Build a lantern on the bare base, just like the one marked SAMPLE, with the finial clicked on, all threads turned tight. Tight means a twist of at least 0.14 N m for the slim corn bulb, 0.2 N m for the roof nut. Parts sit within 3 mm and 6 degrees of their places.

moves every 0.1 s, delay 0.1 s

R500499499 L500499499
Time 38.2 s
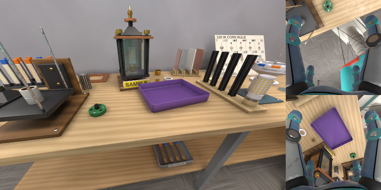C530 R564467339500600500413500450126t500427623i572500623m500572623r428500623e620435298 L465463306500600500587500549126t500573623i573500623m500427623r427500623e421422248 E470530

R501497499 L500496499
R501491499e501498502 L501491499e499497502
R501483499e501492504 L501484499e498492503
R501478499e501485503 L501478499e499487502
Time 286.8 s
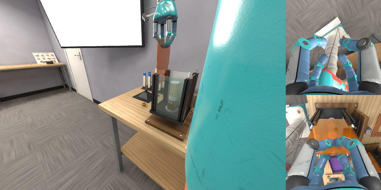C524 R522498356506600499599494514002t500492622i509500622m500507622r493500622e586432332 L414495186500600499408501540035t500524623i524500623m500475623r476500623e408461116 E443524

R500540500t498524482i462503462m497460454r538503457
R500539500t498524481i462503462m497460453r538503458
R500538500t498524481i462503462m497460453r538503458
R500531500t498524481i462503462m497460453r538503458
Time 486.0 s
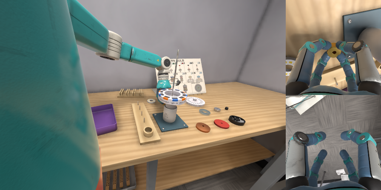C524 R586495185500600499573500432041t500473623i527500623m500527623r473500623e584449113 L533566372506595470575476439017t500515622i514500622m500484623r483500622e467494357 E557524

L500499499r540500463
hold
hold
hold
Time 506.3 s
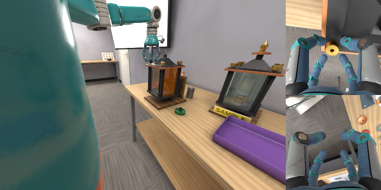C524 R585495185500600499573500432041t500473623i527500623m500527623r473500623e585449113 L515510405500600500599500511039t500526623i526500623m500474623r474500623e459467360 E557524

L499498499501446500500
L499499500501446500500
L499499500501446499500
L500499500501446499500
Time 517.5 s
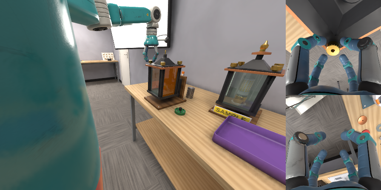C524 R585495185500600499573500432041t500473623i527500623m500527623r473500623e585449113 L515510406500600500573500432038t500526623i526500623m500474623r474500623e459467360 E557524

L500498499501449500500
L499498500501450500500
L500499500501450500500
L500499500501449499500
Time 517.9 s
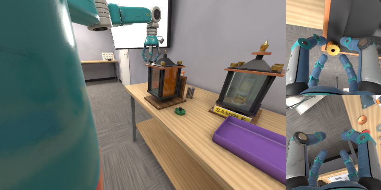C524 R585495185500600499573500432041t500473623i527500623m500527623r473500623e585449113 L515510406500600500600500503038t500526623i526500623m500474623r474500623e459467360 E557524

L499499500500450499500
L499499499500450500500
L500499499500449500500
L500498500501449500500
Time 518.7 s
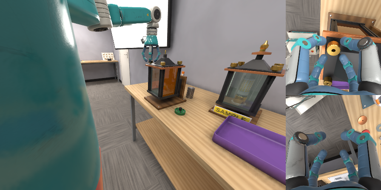C524 R585495185500600499573500432041t500473623i527500623m500527623r473500623e585449113 L515510406500600500489500599037t500525623i525500624m500474623r475500623e459468360 E557524

L500500499501450500500t500496500i494500500m500506500r505500500
L499500499501449500500t500496500i494500500m500506500r505500500
L499500500501453499500t500496500i494500500m500506500r505500500
L500499500500460499500t500496500i494500499m500506499r505500500
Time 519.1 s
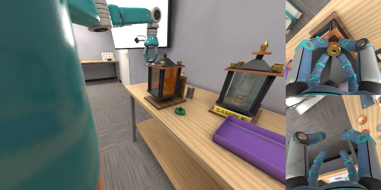C524 R585495185500600499573500432041t500473623i527500623m500527623r473500623e585449113 L515511405500600500430500572026t500520623i519500624m500480624r480500623e458468360 E557524

L500498500500476500500t500496501i494500500m500506500r505500500
L500498500500502500500t500496500i499500499m500501499r501500499
L499499500500526500500t500493497i488500494m500511495r511500495
L499499500500541500500t500485490i475500484m500524485r523500486
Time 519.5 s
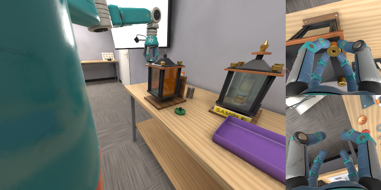C524 R585495185500600499573500432041t500473623i527500623m500527623r473500623e585449113 L515511406500600500423500564021t500517624i517500624m500483624r482500623e459468360 E557524

L500499499500549500500t500478484i466500474m500534475r533500476
L500498499499550500500t500478485
L500498500499550500500i467500476r531500478
L500498499500551500500t500479487
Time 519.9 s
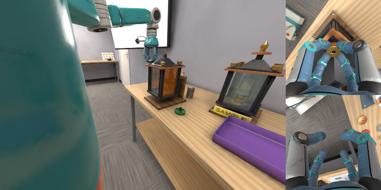C524 R585495185500600499573500432041t500473623i527500623m500527623r473500623e585449113 L515511406500600499487501599018t500516622i515500623m500485623r484500622e459468360 E557524

L500498499500551500500
L500498499500551500500
L500498499500551500500
L500498499500551500500
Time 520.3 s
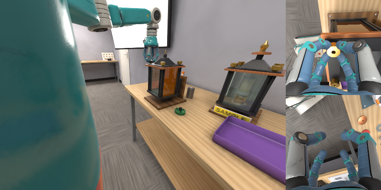C524 R585495185500600499573500432041t500473623i527500623m500527623r473500623e585449113 L515511406500600500561500580018t500516622i515500623m500485623r484500622e458468360 E557524

L500498499500551500500
L500497499499551500500
L500498499499551500500
L500498499500551500500
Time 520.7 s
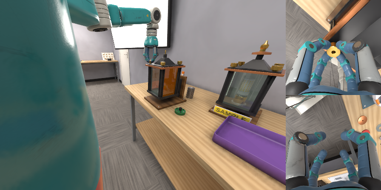C524 R585495185500600499573500432041t500473623i527500623m500527623r473500623e585449113 L515511406500600500599500514018t500516622i515500623m500485623r484500622e459468360 E557524

L499497499500551500500
L499498499499551500500
L499498499499551500500
L499497499500550500500
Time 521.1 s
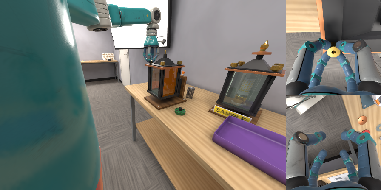C524 R585495185500600499573500432041t500473623i527500623m500527623r473500623e585449113 L515511406500600500581500441018t500516622i515500623m500485623r484500622e458468360 E557524

L499498499500551500500
L499498499500551500500
L499498499499551500500
L499498499499551501500
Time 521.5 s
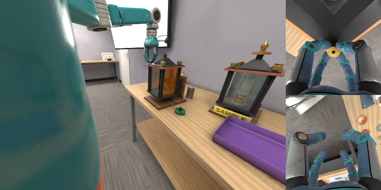C524 R585495185500600499573500432041t500473623i527500623m500527623r473500623e585449113 L515511406501600500516500401018t500516622i515500623m500485623r484500622e458468360 E557524

L499498499500547501500t500487493i479500488m500521488r520500489
L499498499500540500500t500498499i496500499m500504499r504500499
L499498499500524500500t500501500i501500500m500499500r499500500
L499498499500497500500t500502500i502500500m500498500r498500500
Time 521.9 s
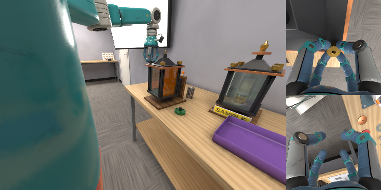C524 R585495185500600499573500432041t500473623i527500623m500527623r473500623e585449113 L515511406500600500460500408021t500517622i517500624m500483624r482500623e458468360 E557524

L499498499500474500500t500503499i503500499m500497499r497500499
L499498499500459500500t500506500i507500499m500493499r494500499
L499497500500452500500t500507501i509500500m500491500r493500500
L499497500501449500500i507500500m500493500
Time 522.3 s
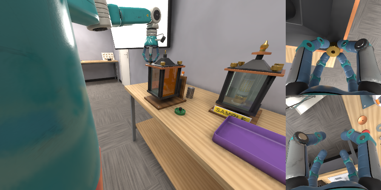C524 R585495185500600499573500432041t500473623i527500623m500527623r473500623e585449113 L515511406500600500514500401032t500523622i522500623m500477623r477500622e459467360 E557524

L500498500501449500500
L500498499501449499500i501500500m500499500
L500498499501449499500t500501500
L499499500500450500500
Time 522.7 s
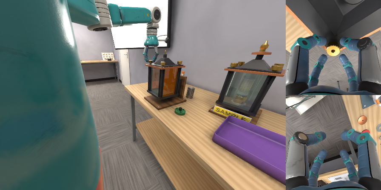C524 R585495185500600499573500432041t500473623i527500623m500527623r473500623e585449113 L515510405500600500573500432039t500525623i526500623m500473623r474500623e458467360 E557524

L499499500500449500500
L499499500501449500500
L499498499501449500500
L499498499501450499500
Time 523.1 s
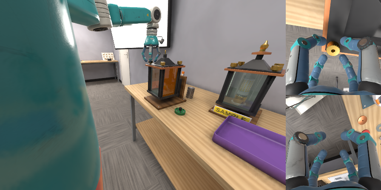C524 R585495185500600499573500432041t500473623i527500623m500527623r473500623e585449113 L515510406500600500600500503039t500526623i526500623m500473623r474500623e459468360 E557524

L500499500501449499500
L500499500500450500500
L500498500500449500500
L500498499501449500500
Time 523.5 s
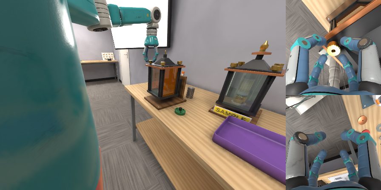C524 R585495185500600499573500432041t500473623i527500623m500527623r473500623e585449113 L515510406500600500562500579039t500526623i526500623m500473623r474500623e459468360 E557524

L499499499501450500500
L499499500500449500500
L499499500500450499500t500495500i496500500m500505500r504500500
L500499500501449500500
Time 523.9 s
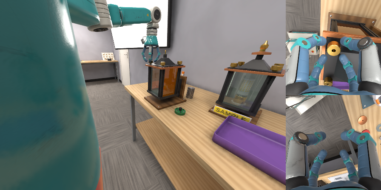C524 R585495185500600499573500432041t500473623i527500623m500527623r473500623e585449113 L515510406500600500500500600039t500526623i526500623m500473623r474500623e459468360 E557524

L499500500501449500500i496500500m500505500r504500500
L499500499500449500500t500495500i496500500m500505500r504500500
L499500499500452500500i496500500m500505500r504500500e500498500
L500499500501461500500t500495500i496500500m500505500r504500500
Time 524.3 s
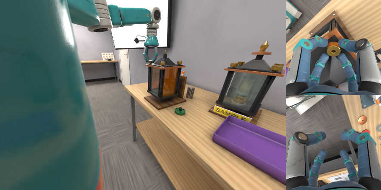C524 R585495185500600499573500432041t500473623i527500623m500527623r473500623e585449113 L515511405499600500424500565025t500519623i521500623m500480623r480500623e459468360 E557524

L500498500501473499500t500495500i495500500m500505500r504500500
L499499499500486500500t500501500m500505500r504500500
Lt500501499i495500500m500500499r505500500
Lt500492497i491500496m500511495r510500496
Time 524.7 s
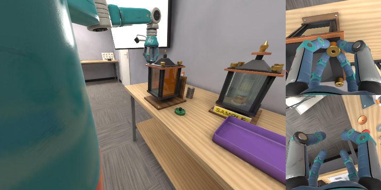C524 R585495185500600499573500432041t500473623i527500623m500527623r473500623e585449113 L515511406500600500410500543022t500518624i518500623m500482624r482500624e459468360 E557524

Lt500483492i480500488m500522487r521500488
Lt500481490i476500484m500526484r525500484
Li477500485
Lt500482490
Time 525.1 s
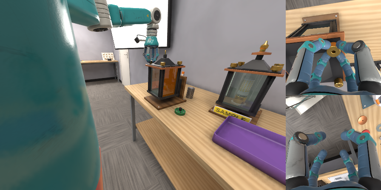C524 R585495185500600499573500432041t500473623i527500623m500527623r473500623e585449113 L515511406499600500410500543018t500516623i515500622m500484623r484500623e459468360 E557524

Li476500485m500526484r525500484
L500498499500509499500t500481489m500527483
L500498499500522500500i475500484r526500483
L500498499500535500500t500480488m500527482
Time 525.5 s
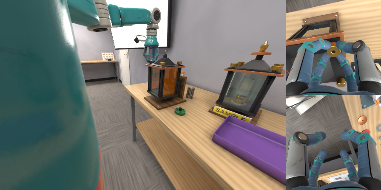C524 R585495185500600499573500432041t500473623i527500623m500527623r473500623e585449113 L515511406500600500422500563018t500516623i515500622m500484623r484500623e458468360 E557524

L500498499499545500500i474500483m500528482r527500482
L500498499499550500500i474500482m500528481
L500498499499551500500t500479487i473500481m500530480r528500480
L500498499500550500500t500476484i470500478m500532476r531500477
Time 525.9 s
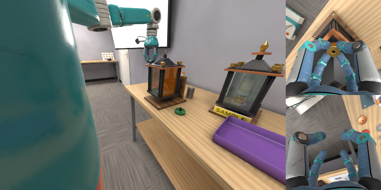C524 R585495185500600499573500432041t500473623i527500623m500527623r473500623e585449113 L515511406500600500485500599018t500516623i515500622m500484623r484500622e459468360 E557524

L500498499500551500500
L500498499500552500500r531499478
L500498499499551500500i470499478
L499498499499551500500
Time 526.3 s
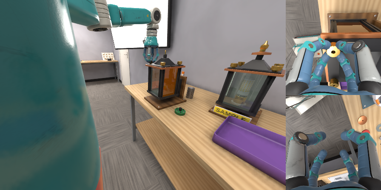C524 R585495185500600499573500432041t500473623i527500623m500527623r473500623e585449113 L515511406500600500551500586018t500515623i515500622m500484622r484500622e459468360 E557524

L499498499500551500500
L499498499500551500500
L499498499500552500500
L499498499499552500500i470499478r530499478
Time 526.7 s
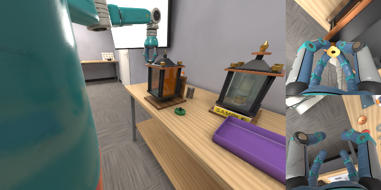C524 R585495185500600499573500432041t500473623i527500623m500527623r473500623e585449113 L515511406500600500598500517018t500515622i515500622m500484622r484500622e458468360 E557524

L499498499499552501500i470499479r531499478
L499498499500552501500
L499498499500552500500
L498498499500552500500t500478486i470499479r530499479
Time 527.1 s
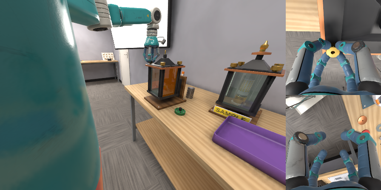C524 R585495185500600499573500432041t500473623i527500623m500527623r473500623e585449113 L515511406500600500588500452018t500514622i515500622m500483623r484500622e458467360 E557524

L498498499499552500500i470499479m500534475r531499478
L498498500499552500500i470498478m500534476r531498478
L497498501500552500500i471498479m500535475r530498479
L498499501500552500500i471498479m500536473r531498477
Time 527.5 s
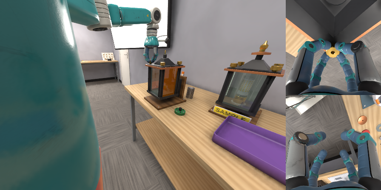C524 R585495185500600499573500432041t500473623i527500623m500527623r473500623e585449113 L515511405500600500529500404018t500513622i515500622m500482623r484500623e458467360 E557524

L498499501500552500500i471498479m500535475r530498478
L497499502500546500500i472497481r531497478
L498499501500537500500i472497480m500535474r532497477
L498499502500524500500i473497481m500535475r532497478
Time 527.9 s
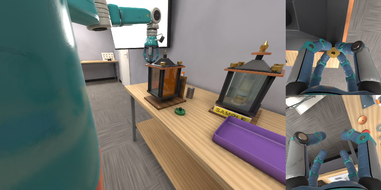C524 R585495185500600499573500432041t500473623i527500623m500527623r473500623e585449114 L515511405500600500460500408018t500513622i513500621m500482623r482500623e458467360 E557524

L498499503500511500500i474497482r532497478
Li473497481m499536473r533497476
L499499501i472496481m499535473r532496477
Li472496481m499535473r532496477
L499499501500510500500i472496481m499535474r532496477
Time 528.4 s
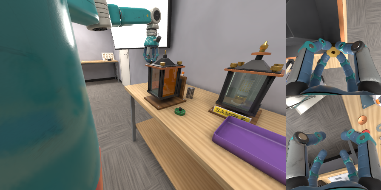C524 R585495185500600499573500432041t500473623i527500623m500527623r473500623e585449113 L515511405500600500455500411018t500514622i514500622m500483623r483500623e458467360 E557524

L499499501500522500500i472496481m499535474r532496477
L499499501500520500500i472496480m499535473r532496477
L499499500500510500500i472496480m499534474r532496477
L499499500i471496480m499534474r531496477
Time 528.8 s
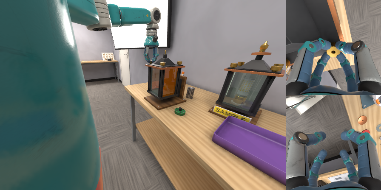C524 R585495185500600499573500432041t500473623i527500623m500527623r473500623e585449113 L515511405500600499436500423018t500514622i515500622m500483623r483500622e458467360 E557524

Li472496480m499534474r531496478
Lt500480487i474498482m499532477r528498481
Lt500490495i487498494m499516492r514498493
Lt500501500i500500501m500500501r500500501
Lt500502500i502500500m500499500r499500500
Lt500503500i503500500m500498500r498500500
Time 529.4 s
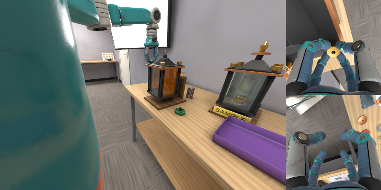C524 R585495185500600499573500432041t500473623i527500623m500527623r473500623e585449113 L515511405500600499435500424021t500516623i516500623m500481624r482500623e458467360 E557524

Lt500503500i503500499m500497499r497500499
Lr497500499
Lt500502500r498500500
Li501500500
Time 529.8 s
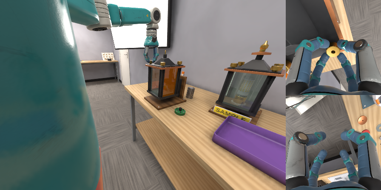C524 R585495185500600499573500432041t500473623i527500623m500527623r473500623e585449113 L515511406500600500435500424027t500519623i519500622m500479623r479500623e458467360 E557524

L500499500501491500500t500505500i505500500m500496500r496500500
L500499500501479500500i505500501
L499498499500468500500t500504500r497500500
L499497499500460500500
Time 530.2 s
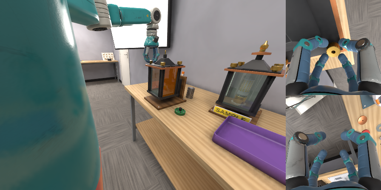C524 R585495185500600499573500432041t500473623i527500623m500527623r473500623e585449113 L515511406500600500460500409035t500524623i524500623m500475623r476500623e458467360 E557524

L500497500500455500500
L500498500501454500500i501500500
L499498499501454500500
L499498499501454499500
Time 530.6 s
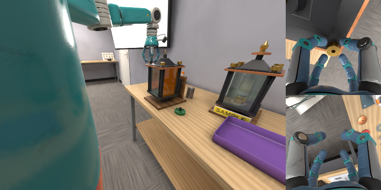C524 R585495185500600499573500432041t500473623i527500623m500527623r473500623e585449113 L515511406500600500527500404037t500525623i525500623m500475623r475500623e458467360 E557524

L499499500500453499500
L499500500500453500500t500499500i498500500m500502500r501500500
L500500499500454500500t500496500i495500500m500505500r504500500
L500499499501455500500i495500500m500505500
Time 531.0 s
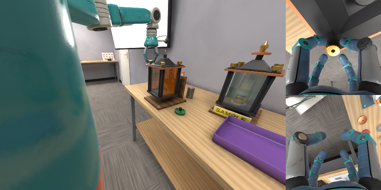C524 R585495185500600499573500432041t500473623i527500623m500527623r473500623e585449113 L515511406500600500579500438036t500524623i524500623m500475623r476500623e458468360 E557524

L499499500501460500500t500496500i495500500m500505500r504500500
L499499500501467500500t500496501i495500500m500505500r504500501
L500499499500479500500t500496501i495500500m500505500r504500501
Lt500495500i494500500m500506500r505500500
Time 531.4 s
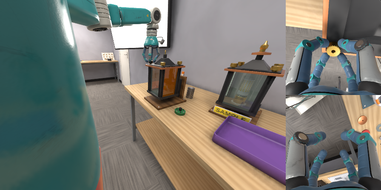C524 R585495185500600499573500432041t500473623i527500623m500527623r473500623e585449113 L515511406500600500599500489025t500519623i519500623m500481623r480500623e459468360 E557524

L499499499500508500500t500494500i499500500m500506500r506500500
L499499499500523500500t500499499m500501499r506500499
L499499500500536500500t500492496i487500494m500512494r510500495
L499499500499545500500t500484490i474500485m500523486r521500487
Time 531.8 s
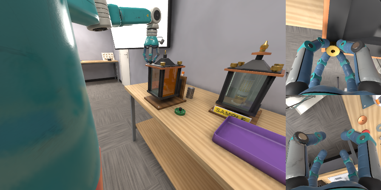C524 R585495185500600499573500432041t500473623i527500623m500527623r473500623e585449113 L515511405500600500592500462021t500517624i518500624m500483624r484500624e458468360 E557524

L500499500499551500500t500481489i471500482m500527483r524500484
L500498500500552500500t500480488i471500481m500528482r526500483
L499498500500552500500t500479487i469500479m500531479r529500480
L499498499499552500500t500477486i467500476m500533476r532500477
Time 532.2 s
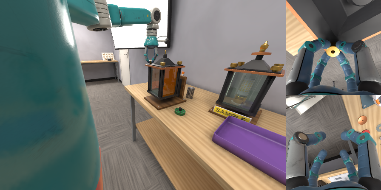C524 R585495185500600499573500432041t500473623i527500623m500527623r473500623e585449113 L515511406500600500540500408018t500516623i516500623m500484623r484500623e458468360 E557524

L499498499499553500500t500476485i466500475r532500476
L500498500500552500500t500477485m500534475
L500498500500546500500
L500498499500538500500
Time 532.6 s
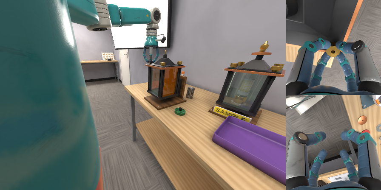C524 R585495185500600499573500432041t500473623i527500623m500527623r473500623e585449113 L515511406500600500474500403018t500515623i516500623m500483623r485500623e458467360 E557524

L500499500500524500500
hold
hold
hold
